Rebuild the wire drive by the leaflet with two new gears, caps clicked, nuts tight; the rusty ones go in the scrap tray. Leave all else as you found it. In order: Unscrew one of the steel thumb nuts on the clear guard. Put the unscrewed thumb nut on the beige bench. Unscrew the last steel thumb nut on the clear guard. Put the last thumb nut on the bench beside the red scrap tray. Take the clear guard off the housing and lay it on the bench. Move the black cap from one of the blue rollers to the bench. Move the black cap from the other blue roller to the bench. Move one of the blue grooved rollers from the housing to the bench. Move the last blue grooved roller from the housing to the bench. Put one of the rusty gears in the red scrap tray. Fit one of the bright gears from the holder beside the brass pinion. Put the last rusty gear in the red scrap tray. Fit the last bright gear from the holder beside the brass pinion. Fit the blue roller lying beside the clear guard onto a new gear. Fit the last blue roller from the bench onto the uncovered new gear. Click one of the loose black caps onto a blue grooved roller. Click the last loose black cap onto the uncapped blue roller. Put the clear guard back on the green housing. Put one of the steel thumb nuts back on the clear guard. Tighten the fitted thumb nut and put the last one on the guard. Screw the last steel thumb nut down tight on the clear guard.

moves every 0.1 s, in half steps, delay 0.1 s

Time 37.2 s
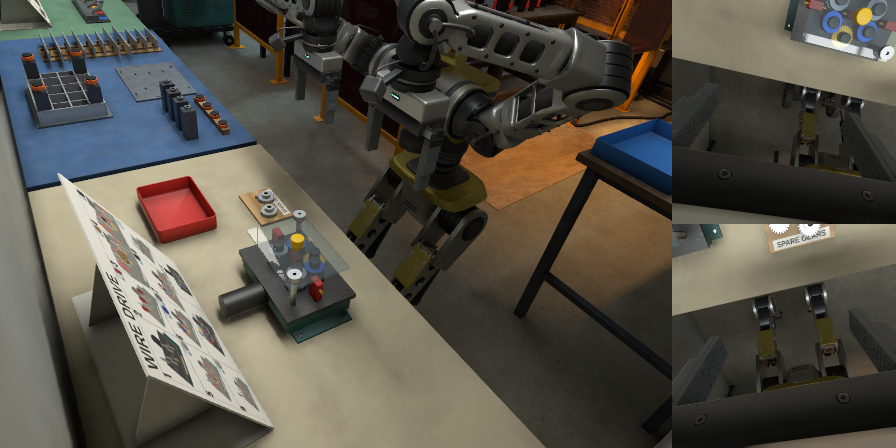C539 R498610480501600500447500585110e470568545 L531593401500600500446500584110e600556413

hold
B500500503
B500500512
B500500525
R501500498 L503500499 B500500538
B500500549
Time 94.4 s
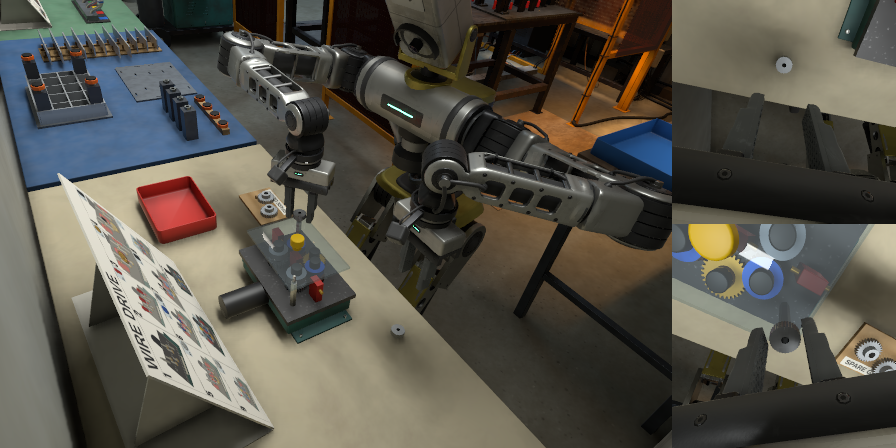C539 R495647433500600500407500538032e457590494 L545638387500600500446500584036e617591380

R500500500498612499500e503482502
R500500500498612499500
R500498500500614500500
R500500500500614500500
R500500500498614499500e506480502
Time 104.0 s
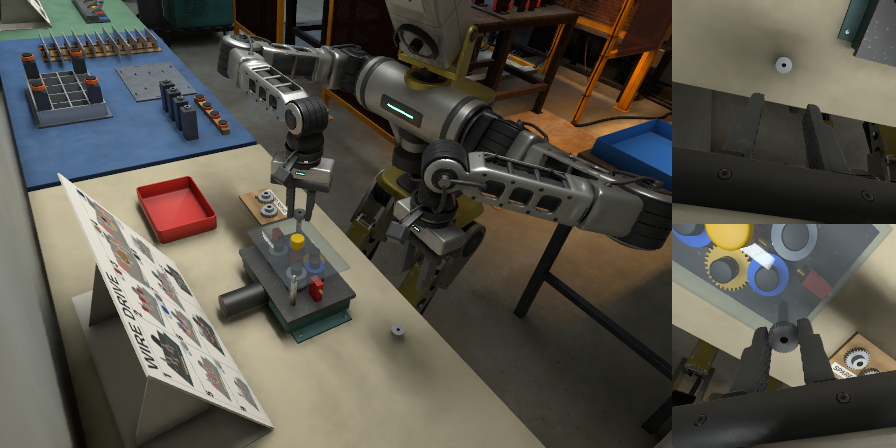C539 R495646433500600500401500515025e457592495 L545638387500600500446500584036e617591380

R500500500500614500500
R500500500500614500500
R500500500498614499500
R500500500498614499500
R499500502500614500500
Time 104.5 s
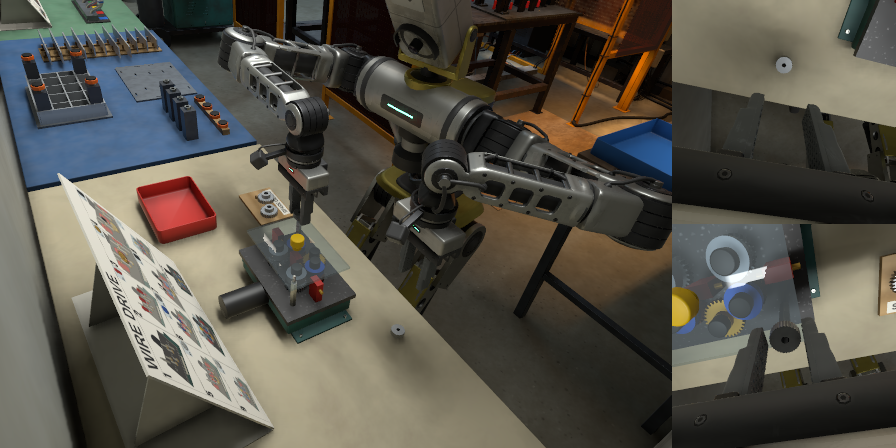C539 R495646433500600500456500590032e458588495 L545638387500600500446500584036e617591380

R499500502500614500500e506478502
R500500500500612500500
R500500500500612500500
R501500498498614499500
R500500500497614501500
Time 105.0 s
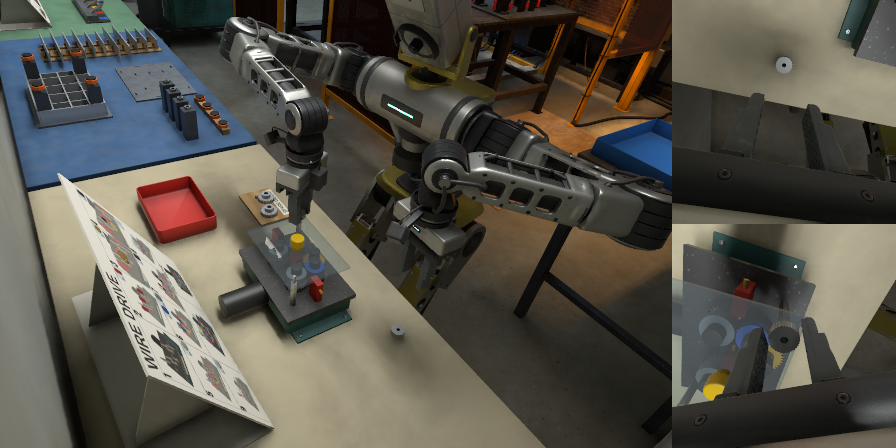C539 R495646433500600501555499583032e459583495 L545638387500600500446500584036e617591380

R500498500500612500500e511472502
R500500500500612500500
R500500500500614500500
R500500500500614500500
R500500500498614499500
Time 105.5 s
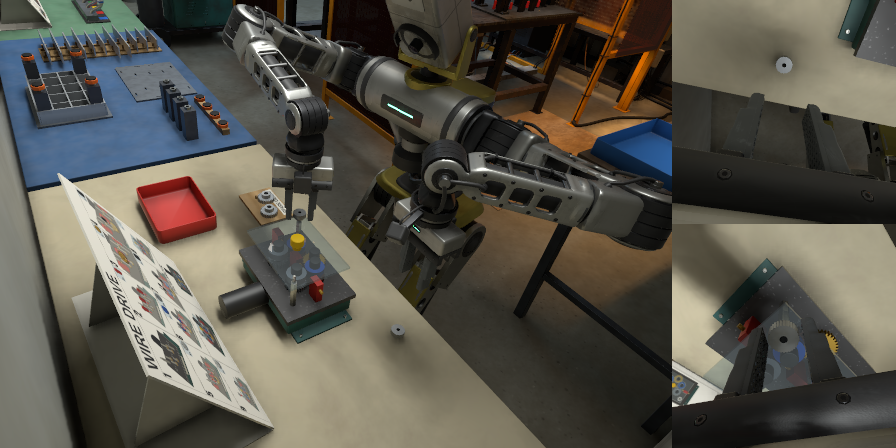C539 R495646433500600500600500493032e462577495 L545638387500600500446500584036e617591380

R500500500499612502500
R502500501500612500500
R500500500500614500500e519468500
R500500500500614500500
R500498500500614500500
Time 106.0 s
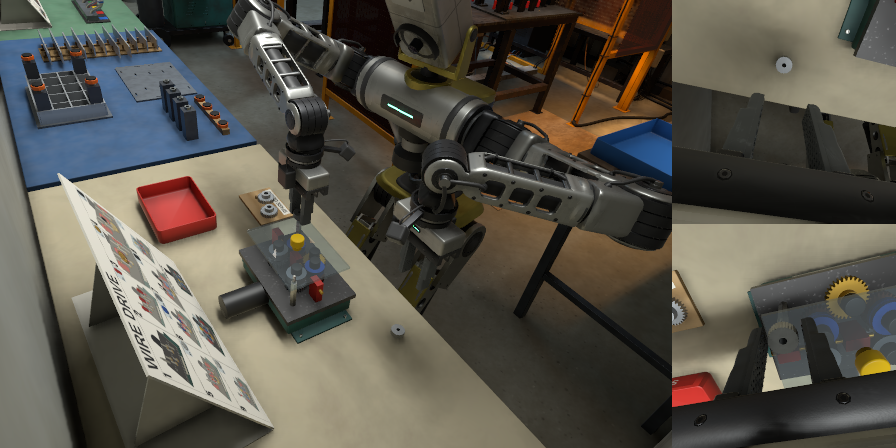C539 R495646433500600500544500410032e465571495 L545638387500600500446500584036e617591380

R500500500498612499500
R500500500498598499488
R500500500500520500500
R500500500502436501500
R500500500502394501500
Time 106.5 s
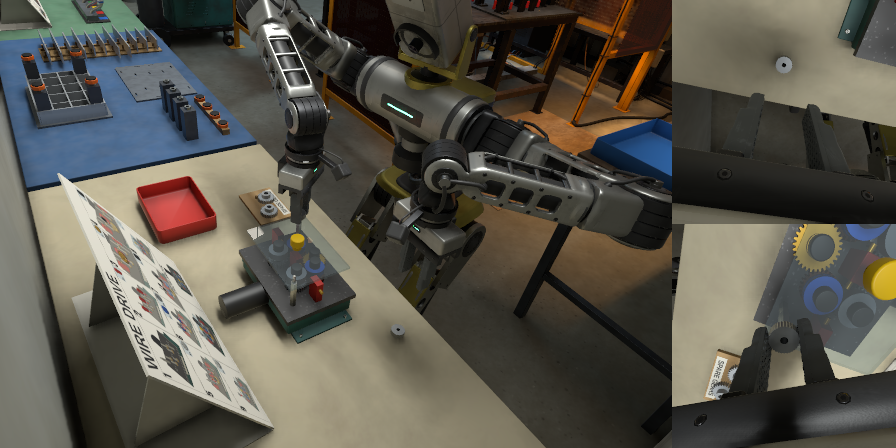C539 R495646433500600500469500405025e469565495 L545638387500600500446500584036e617591380

R500500500500386500494
R500500500500386500500
R500500500500388500500
R500500500500388500500e488522500
R501500498500386500500
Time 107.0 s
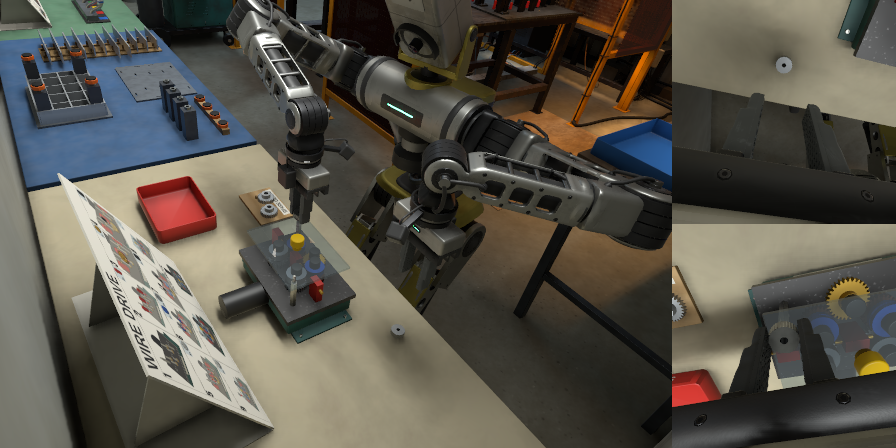C539 R495646433500600500564500423025e464573496 L545638387500600500446500584036e617591380

R501500498502386501500
R501500498502386501500
R501500498500386500500
R501500498500388500500
R501500498500388500500e494516498
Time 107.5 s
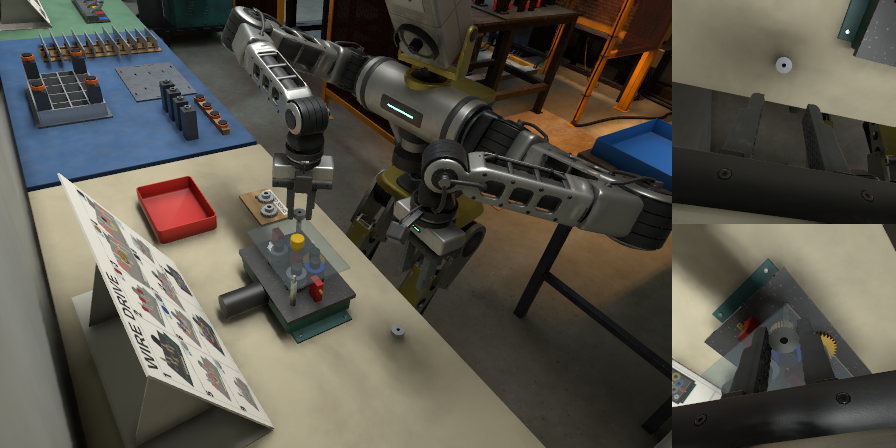C539 R495646434500600500598500518025e461579496 L545638387500600500446500584036e617591380

R501500498500386500500
R501500498502386501500
R501500498502386501500
R501500498500386500500
R501500498501386498500
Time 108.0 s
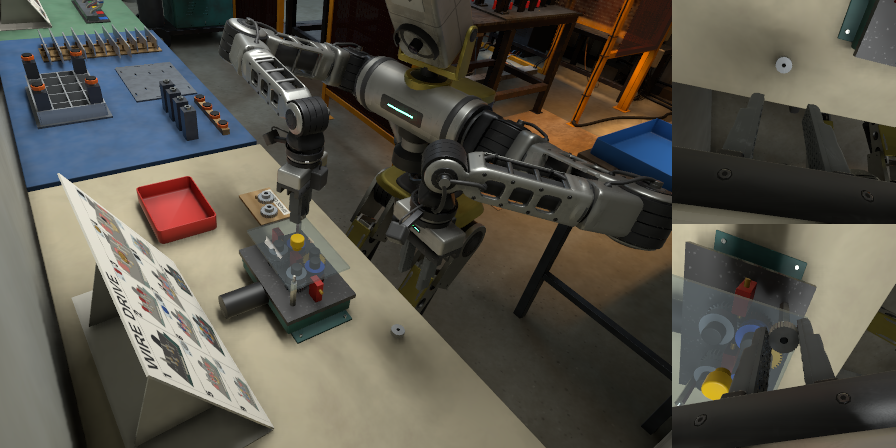C539 R495646433499600500534500594025e459584495 L545638387500600500446500584036e617591380

R500498500503388499500e497514498
R500498500500388500500
R500498500500386500500
R500498500500386500500
R500496500502386501500
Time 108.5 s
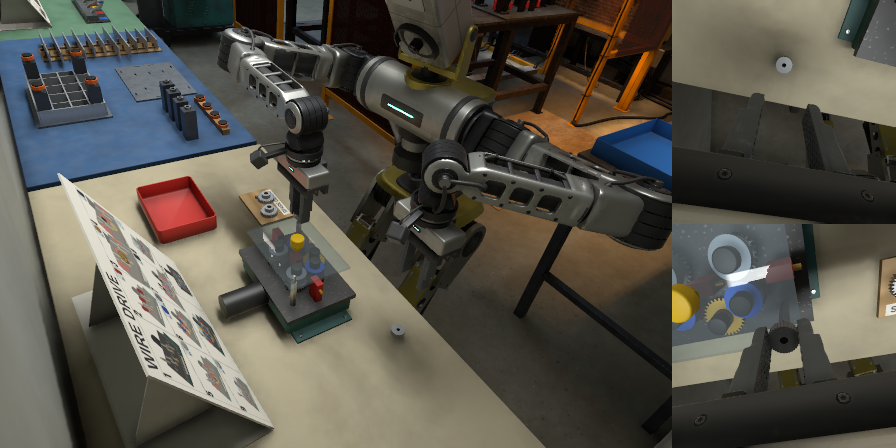C539 R495646433500600500436500577025e457589495 L545638387500600500446500584036e617591380

R500498500502394501500e501502498
R500498500500434500500
R500498500500476500500
hold
hold
